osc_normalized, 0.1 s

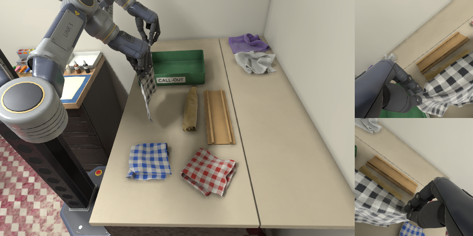R 440 -37 274, -1 5 -100, 100 4 -1, 0, tips 14 40 125, 25 48 125, 5 51 126, -10 43 56, -22 42 51. L 441 172 274, 0 -5 -100, -100 6 0, 1, tips 13 -35 126, 23 -50 126, 5 -52 126, -10 -43 56, -22 -42 51. Base. Camera 602 -631 641, -8 71 -70, 100 4 -7

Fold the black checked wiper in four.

[0.040, 0.003, -0.014, 0.000, 0.000, 0.000, 1.00, 0.000, 0.000, 0.000, 0.000, 0.000, 0.000, 0.000, 0.000, 0.000, 0.000, 0.000, 0.000, 0.000, 0.000, 0.000, 0.042, 0.000, -0.014, 0.000, 0.000, 0.000, 1.00, 0.000, 0.000, 0.000, 0.000, 0.000, 0.000, 0.000, 0.000, 0.000, 0.000, 0.000, 0.000, 0.000, 0.000, 0.000, 0.000, 0.000, 0.000]
